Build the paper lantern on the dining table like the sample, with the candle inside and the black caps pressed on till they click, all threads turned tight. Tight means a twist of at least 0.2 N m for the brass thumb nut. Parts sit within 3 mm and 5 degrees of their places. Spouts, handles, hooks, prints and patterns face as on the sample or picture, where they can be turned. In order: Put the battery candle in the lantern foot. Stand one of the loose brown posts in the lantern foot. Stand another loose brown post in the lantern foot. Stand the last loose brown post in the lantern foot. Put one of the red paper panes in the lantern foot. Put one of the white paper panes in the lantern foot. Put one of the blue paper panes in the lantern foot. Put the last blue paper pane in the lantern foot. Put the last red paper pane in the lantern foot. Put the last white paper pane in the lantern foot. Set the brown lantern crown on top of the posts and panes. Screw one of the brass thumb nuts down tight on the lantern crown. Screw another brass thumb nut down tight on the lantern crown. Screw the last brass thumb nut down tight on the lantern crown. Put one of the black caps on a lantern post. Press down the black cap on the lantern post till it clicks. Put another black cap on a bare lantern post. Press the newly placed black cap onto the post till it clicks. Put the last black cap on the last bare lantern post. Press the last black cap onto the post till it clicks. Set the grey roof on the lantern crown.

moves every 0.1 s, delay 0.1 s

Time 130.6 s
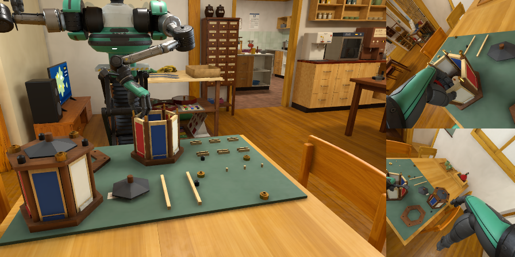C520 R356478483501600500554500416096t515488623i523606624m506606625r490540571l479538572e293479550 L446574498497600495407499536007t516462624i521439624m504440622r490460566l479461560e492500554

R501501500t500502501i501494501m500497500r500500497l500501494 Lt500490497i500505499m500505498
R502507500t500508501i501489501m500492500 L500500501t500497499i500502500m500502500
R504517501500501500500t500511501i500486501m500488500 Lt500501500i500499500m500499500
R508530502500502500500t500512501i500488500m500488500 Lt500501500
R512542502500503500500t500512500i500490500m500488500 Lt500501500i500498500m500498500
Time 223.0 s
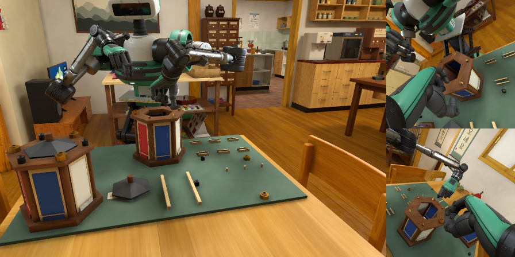C520 R434534503526595484555472421016t515531624i524562625m506562625r490540566l479539560e352557536 L480560468500600501553501415024t516480606i516426607m506456574r490460566l479461560e541519507

R445492488507511505500e465480513 L518509488500481500500
R445492488506511505500e461476517 L518509488500481500500
R445492487505511505500e461472521 L517510489500482500500
R446492488505511505500e468476521 L517509489500482500500
R446492488505511505500e471476523 L517509488500481500500
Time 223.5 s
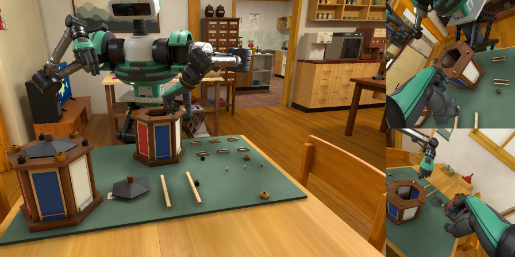C520 R405530496515598490540485409016t515531624i524562625m506562625r490540566l479539560e335547545 L490565461500600501578501438024t516480606i516426607m506456574r490460566l479461560e547521513

R446492489505510505500e474476524 L517509488499481500500
R446492488504510505500e480480522 L517509489499481500500
R447492488504510505500 L517509489500481500500
R448493489503509505500 L516509489500482500500
R450496489503508504500 L516509489499482500500
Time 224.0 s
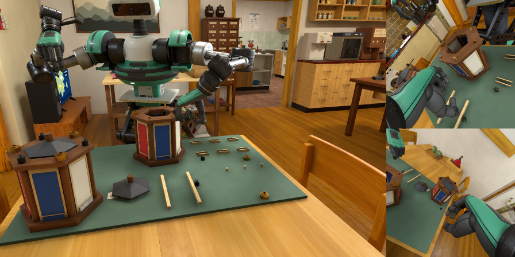C520 R376526491505600497523496403016t515531624i524562625m506562625r490540566l479539560e322537556 L499570455500600501595500469024t516480606i516426607m506456574r490460566l479461560e552521519

R457501491502507503500 L517508489499481500500
R467506493502506503500 L516509489500481500500
R480510496501504503500 L516509489500481500500
R490511498 L517509489500482500500
R497507499500501501500 L517509489499482500500
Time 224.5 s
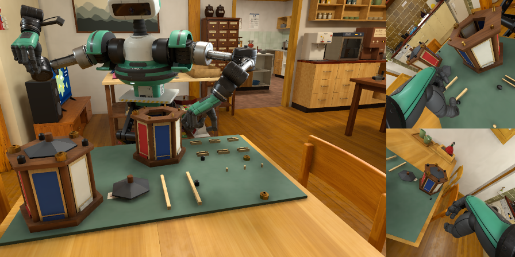C520 R358529487500600500513500401016t515531624i524562625m506562625r490540566l479539560e319535563 L507575449500600501600500503024t516480606i516426607m506456574r490460566l479461560e556521524

L516509489499481500500
L517509489500481500500
L517508489500481500500
L516508489500481500500
L516509489499482499500
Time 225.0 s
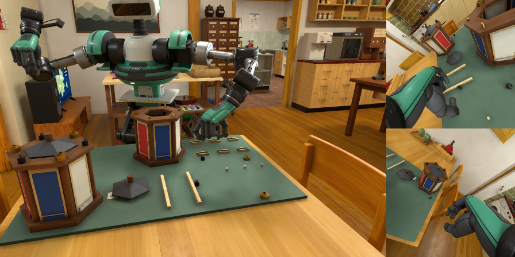C520 R357530487499600500512500401016t515531624i524562625m506562625r490540566l479539560e318535564 L516580443499600501593500537024t516480606i516426607m506456574r490460566l479461560e558521528

L516509489499482499500
L517509488499481500500
L517509488500481500500
L517509488500481500500
L517509488500481500500
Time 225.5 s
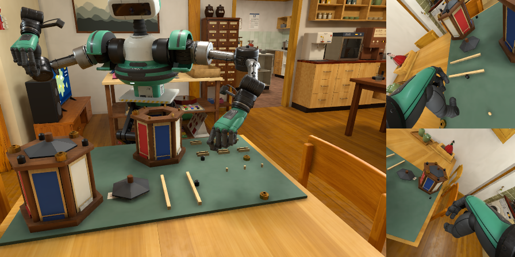C520 R357530487499600500512500401016t515531624i524562625m506562625r490540566l479539560e318535564 L525585436500600501575500566024t516480606i516426607m506456574r490460566l479461560e559521531

L517510489500481500500
L517510488499482500500
L518510488499482499500e499498497
L518509487500481499500
L518509487500481500500
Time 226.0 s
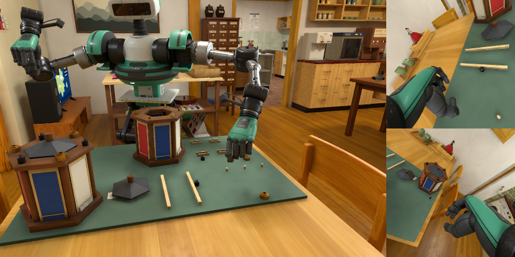C520 R357530487499600500512500401016t515531624i524562625m506562625r490540566l479539560e318535564 L534591430500600501548500588024t516480606i516426607m506456574r490460566l479461560e559521530

L519511488500481500500
L520511487499481500500
L520511486499481499500
L520512486500481499500
L519513487500482500500
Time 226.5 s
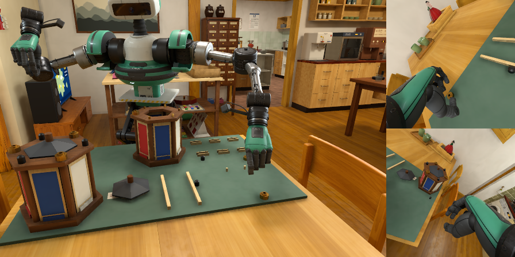C520 R357530487499600500512500401016t515531624i524562625m506562625r490540566l479539560e318535565 L544597423499600500515500599024t516480606i516426607m506456574r490460566l479461560e557523527

L518514488500483500500
L516514489500485499500
L513514491499487499500
L510514493499489500500
L507514495500490500500
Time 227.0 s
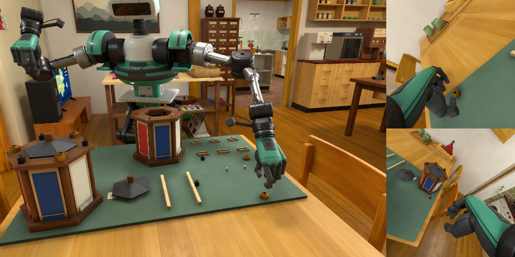C520 R357530487499600500512500401016t515531624i524562625m506562625r490540566l479539560e318535565 L553604417499600500487500599024t516480606i516426607m506456574r490460566l479461560e552526521

L503513498500493499500
L501511500
L500506500500499500500
hold
L500499500
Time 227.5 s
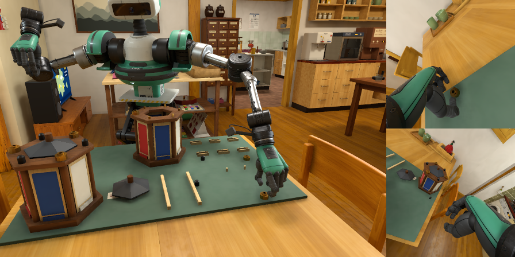C520 R357530487499600500512500401016t515531624i524562625m506562625r490540566l479539560e318535565 L554610416499600500479500598024t516480606i516426607m506456574r490460566l479461560e550529518

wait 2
L501500500
L501503500
L501505500
L501505501
L501505501
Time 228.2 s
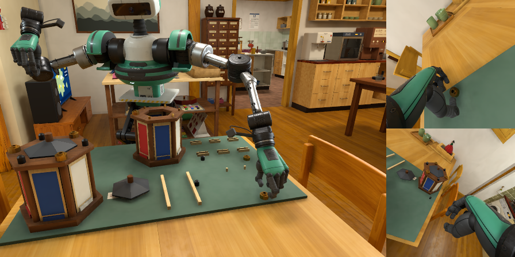C520 R357530487499600500512500401016t515531624i524562625m506562625r490540566l479539560e318535565 L554611416499600500479500598024t516480606i516426607m506456574r490460566l479461560e549529518

L501505500
L501505500
L501505500
L501505500
L500505500
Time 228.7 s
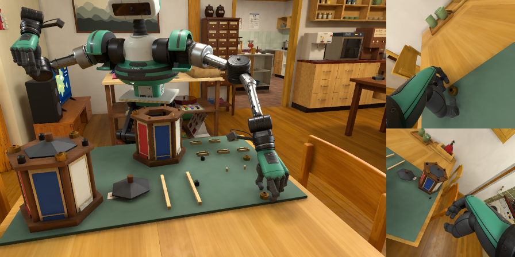C520 R357530487499600500512500401016t515531624i524562625m506562625r490540566l479539560e318535565 L555614416499600500479500598024t516480606i516426607m506456574r490460566l479461560e548531517

L500506500
L499506500500500499500
L500505500
L500505501
L500500500t502500500
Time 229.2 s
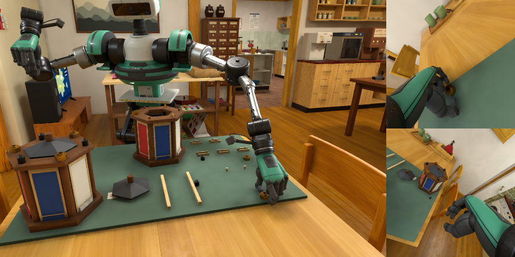C520 R357530487499600500512500401016t515531624i524562625m506562625r490540566l479539560e318535565 L555617416500600500479500598025t516481606i516426607m506456574r490460566l479461560e547532516

Lt502500501
Lt500500501
Lt500500501
hold
Lt499500500
Li500501500
Lt500494500i501506500
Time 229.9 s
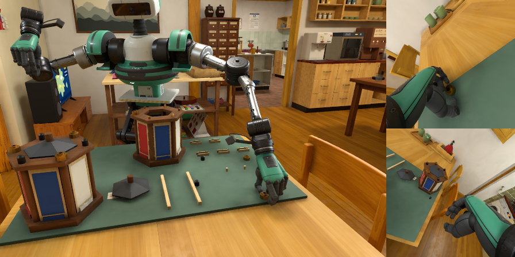C520 R357530487499600500512500401016t515531624i524562625m506562625r490540566l479539560e318535565 L555617416500600500479500598024t517480606i516426607m506456574r490460566l479461560e547532516

L500499500t500489500i501512500
Li501511500
L500500501t500494500i500501499
Lt500504499i501502497m500500499l500500499
Lt500505499i501503497m500500497r500500498l500500498
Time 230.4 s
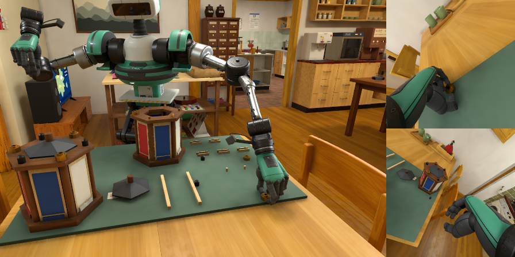C520 R357530487499600500512500401016t515531624i524562625m506562625r490540566l479539560e318535565 L555616415500600500479500598012t517470606i517430609m506456574r490460566l479461560e547532516

Lt500503499i501506498r500500497l500500498
Lt500499500m500500497r500500497l500500498
Lt500497500i500504500m500500497r500500497l500499498
Lt500496499i500504499m500500497r500500497l500499498
Lt501495499i501505499m500500497l501499498
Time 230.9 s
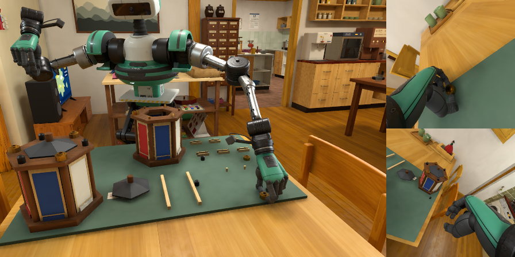C520 R357530487499600500512500401016t515531624i524562625m506562625r490540566l479539560e318535565 L555616416500600500479500598013t517473606i518435607m507456570r490460562l479461557e547532516

Lt501494499i501506499m500500497r500499498l500499498
Lt501494498i501507498r500499498l500499498
Lt500492497i501508497m500500498l500500498
Lt500491497i501509497m500499498r499499498l500499498
Li502510496m500499498r499499498l500499498
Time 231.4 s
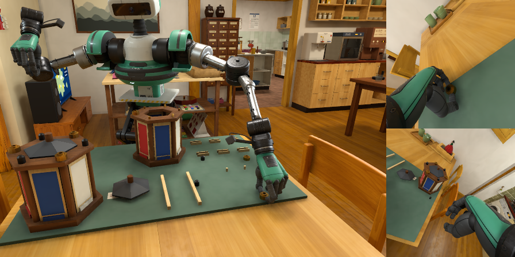C520 R357530487499600500512500401016t515531624i524562625m506562625r490540566l479539560e318535565 L555616416500600500479500598011t518472606i518436607m507456566r490459559l479460553e547532516

Lm500499498r500499498
R500497500 L500498500
R500490501e501492501 L500491500e499499503
R501483501e502483503 L500483500t500491496m500500499r500499499l500500499e497495505
R501476502499500500500e503477504 L501476501e496489506
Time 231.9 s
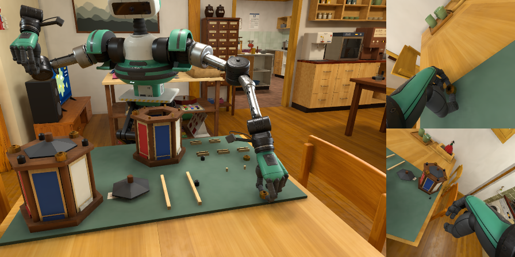C520 R357527487499600500512500401016t515531624i524562625m506562625r490540566l479539560e319534564 L554614415500600500479500598011t518472607i518436608m507455563r490458557l478458552e547532517

R501474502e503477501 L500473502e497487505
R500475501e503478500 L499474501e497487505
R500478499e503479501 L500478500e496487503
R500482499e503480503 L500483500e494487501
R500482500e502480503 L500482500e494486501
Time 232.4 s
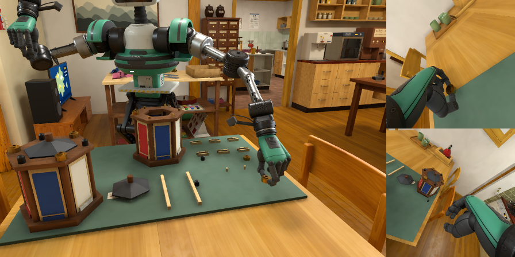C520 R358514487499600500512500401016t515531624i524562625m506562625r490540566l479539560e320522565 L555600416500600500479500598011t518472607i518436608m507455563r490457556l478458551e546525519

R500482500e502481503 L499482500e494486501
R500481500e503481502 L500481501e494487501
R500481500e503480502 L500482501e493486501
R500480500e502479502 L500481501e493484501
R500480500e502479502 L499480500e493484500
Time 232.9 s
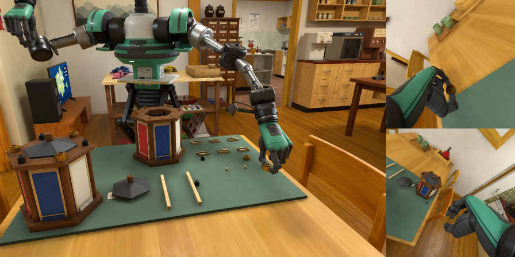C520 R358504487499600500512500401016t515531624i524562625m506562625r490540566l479539560e321511566 L555590416500600500479500598011t518472607i518436608m507455563r490457556l478458551e542518520

R499480500e502479501 L500480501e493485500
R499481500e502480502 L500482501e491486499
R500486499e502481504 L500487501e488486497
R500493499e501488503 L499493501501500500500e489493497
L499499501
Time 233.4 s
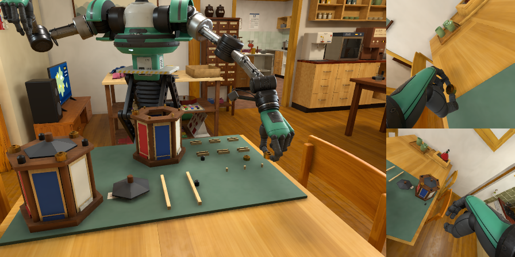C520 R357495487499600500512500401016t515531624i524562625m506562625r490540566l479539560e323500567 L555581416500600500479500598011t518472607i518436608m507455563r490457556l478458551e538510520

R500501500501500500500
hold
L501497499
hold
R503501502 L500494500
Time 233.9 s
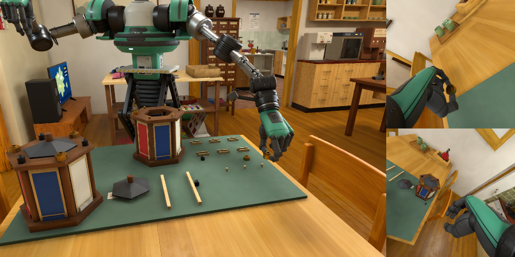C520 R357495487499600501512501401016t515531624i524562625m506562625r490540566l479539560e323499567 L555582416500600501479500598011t518472607i518436608m507455563r490457556l478458551e536510519

R509505502499499500500 L499487501500501500500
R518511502499497499500 L494480505500503500500
R529518502499495498500 L485475513499507501500
R537523503498494498500 L474476522500511501500
R541526504497494499500 L465480529500514501500
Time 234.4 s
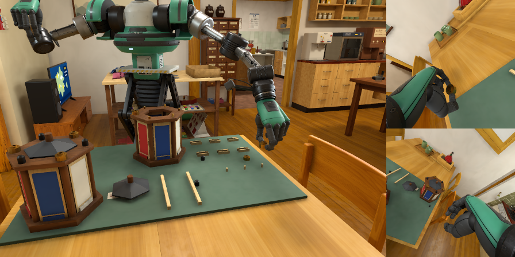C520 R367501487501600499517499402016t515531624i524562625m506562625r490540566l479539560e324502567 L550573419500600500486500599011t518472607i518436608m507455563r490457556l478458551e544508525

R543527504497493498500 L459485533500516500500
R543528504497492498500 L457488535500517500500t499492496i502511494
R543528503497491498500 L456489535500518501500
R543528503497491498500 L456490535501519501500
R544528504497491498500 L457490535501520501500
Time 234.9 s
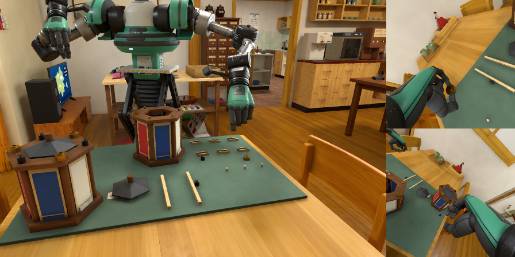C520 R390516489504600494531493405016t515531624i524562625m506562625r490540566l479539560e328512567 L529567438500600499516501599011t518472607i518436608m507455563r490457556l478458551e558500539

R544528504497491498500 L457490535501520501500
R544528503497491498500 L457489534500519501500
R543528503496491498500 L457489534500519501500
R543528503496491498500 L457490535500519501500
R543528504496491498500 L457490535501518501500
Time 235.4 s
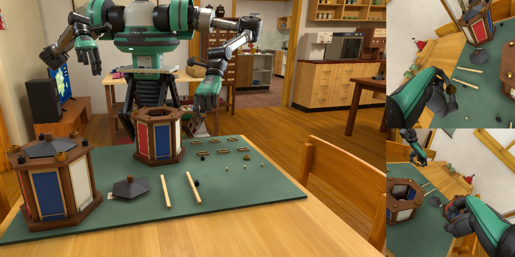C520 R414532491509599489546487412016t515531624i524562625m506562625r490540566l479539560e337522564 L506561456500600499549501587011t518472607i518436608m507455563r490457556l478458551e563491545

R543528504496492498500 L458491534501517501500
R543528503496492498500 L459493533500515501500
R543529503496492499500 L464499529500513501500
R543529503496492499500 L471507523501510501500
R540529502497493499500 L481513515501507501500
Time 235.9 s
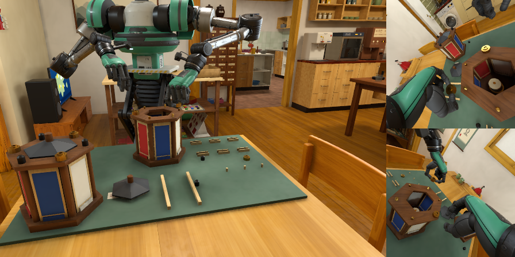C520 R437547492513598485559480422016t515531624i524562625m506562625r490540566l479539560e348531562 L486559473499600500570501571011t518472607i518436608m507455563r490457556l478458551e563489546

R535529501497494499500 L492514507500504500500
R526526501497495499500 L498511502
R517522500498496499500
R509518499499498499500
R504515498
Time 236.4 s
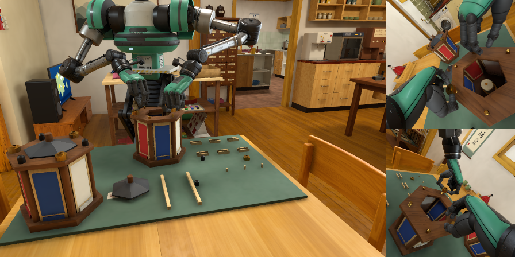C520 R452561493516597482566476429016t515531624i524562625m506562625r490540566l479539560e358537562 L482564476499600500574501567011t518472607i518436608m507455563r490457556l478458551e562493546

R502512499
R501509499
R500507500
R499508500
R499509500
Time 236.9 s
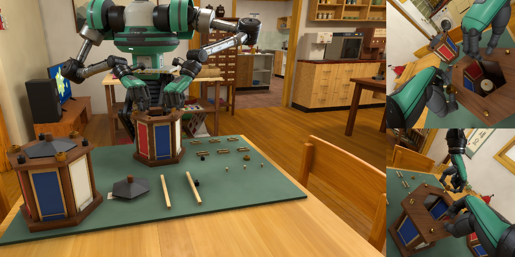C520 R453565492517597482566475429014t515533624i524562625m506562625r490540566l479539560e359538563 L482564477499600500574501567011t518472607i518436608m507455563r490457556l478458551e562493546

R499509499
hold
Rt500496502 Lt499492497
R500508498t500495502
hold
Rt501494502
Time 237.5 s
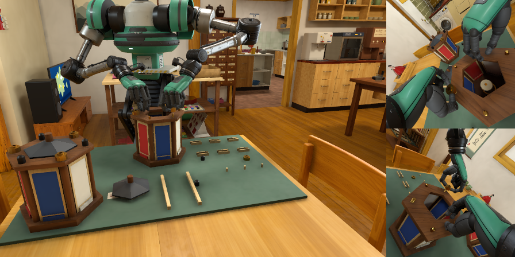C520 R452565493517597482566475429012t515534624i524562625m506562625r490540566l479539560e359538563 L482564477499600500574501567011t517472607i518436608m507455563r490457556l478458551e562493546

hold
Rt501493502
hold
Rt500492502
L501500498
Rt500491502 L501500497
hold
Rt500490502
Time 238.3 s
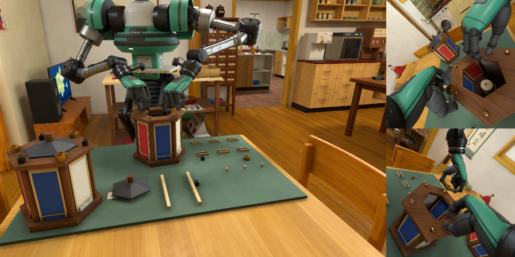C520 R453565492517597482566475429013t515534624i524562625m506562625r490540566l479539560e359538563 L482564476499600500574501567011t517472607i518436608m507455563r490457556l478458551e562494546

hold
Rt500489502
Le500494497
hold
Rt500489502 Le500491496
Rt500488502 Le500491496
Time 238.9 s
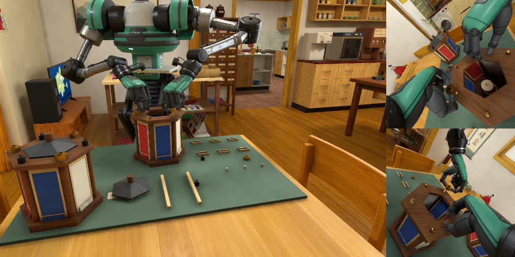C520 R453565492517597482566475429014t515533624i524562625m506562625r490540566l479539560e359538563 L482564476499600500574501567011t517472607i518436608m507455563r490457556l478458551e562492545

Le500491496
hold
Rt500488503 Le500493497
Rt500487503
Le500492497
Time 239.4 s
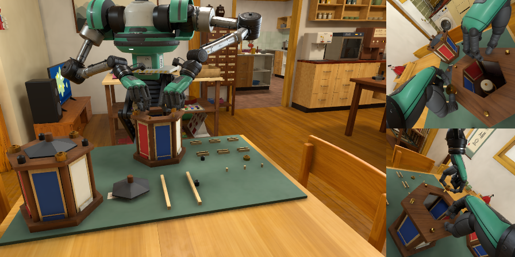C520 R453565492517597481566475429014t515533624i524562625m506562625r490540566l479539560e359538563 L482564476499600500574501567011t517472607i518436608m507455563r490457556l478458551e562488543

hold
Rt500486502
Le499495496
hold
hold
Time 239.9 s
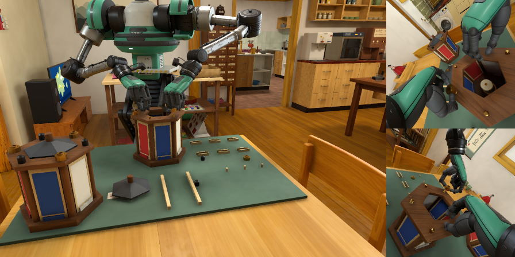C520 R453565492517597481566475429014t515533624i524562625m506562625r490540566l479539560e359538563 L482564476499600500574501567011t517472607i518436608m507455563r490457556l478458551e562485542

Rt500486502
Rt499485502
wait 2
L500501499
L500503499499500499500
L500505499
Rt499485502 L500505499499500499500
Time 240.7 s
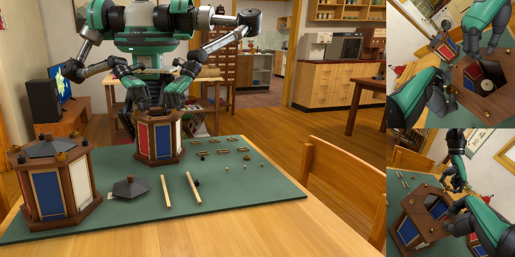C520 R453565492517597481566475429015t515532624i524562625m506562625r490540566l479539560e359538563 L482565476499600500574501568011t517472607i518436608m507455563r490457556l478458551e562485541

L500505498499500499500
L500506499
L501506499
R500500499500500500500t499485502 L500499499
hold
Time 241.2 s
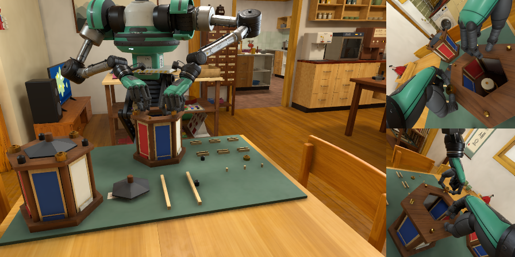C520 R453565492517597481566475429015t515532624i524562625m506562625r490540566l479539560e359538563 L483567476500600498574501567011t517472607i518436608m507455563r490457556l478458551e562486540

L500497499
Rt500492501
Rt500494501
Rt500496501
Rt500497501 L500501500t500488495i502514492
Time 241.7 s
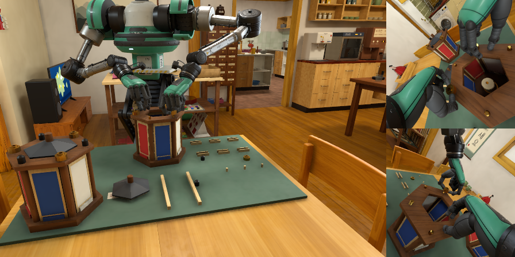C520 R453564492517597481566474429022t515524626i524562625m506562625r490540566l479539560e359538563 L483566476500600498574501567011t517472607i518436608m507455563r490457556l478458551e562486541

Rt500498500 L500502500t500485494i503516490
Rt500499500 L500503500i503517490
Rt500501500 L500503500
Rt500501500 Lt500487495i502515492
Rt500502500 L500501500t500488495i502514492
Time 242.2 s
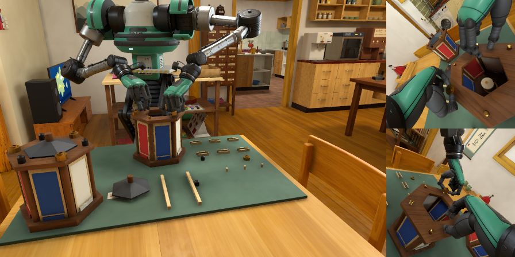C520 R453564492517597481566475429021t515526625i524562625m506562625r490540566l479539560e359538563 L483567476500600498574501567011t517472607i518436608m507455563r490457556l478458551e561486540

Rt500503499 L500502500t500493497i502510494r499500499
Rt500504499 L500503500i502509495
Rt500504499 L500503499
L500503499
Rt500502500 Lt500492497i502511494
